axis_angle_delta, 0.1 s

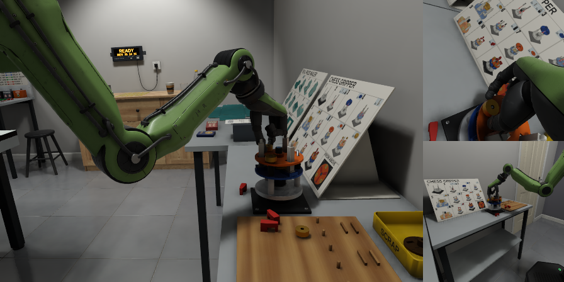R 573 -183 133, -1 -4 -100, 100 -4 0, 13, tips 5 28 125, 25 66 126, 7 45 75, -10 40 67. Base. Camera 53 -676 352, 56 78 -27, 80 -59 -5

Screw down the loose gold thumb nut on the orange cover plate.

position: 0.0 0.0 0.0; rotation: 0.87 -0.05 0.49 0.1; gripper: 0.2; thumb: -0.4 0.9 -0.1; index: 0.4 -0.9 -0.1; middle: 0.0 0.0 0.0; ring: 0.0 0.0 0.0
base: 0.0 0.0 0.0
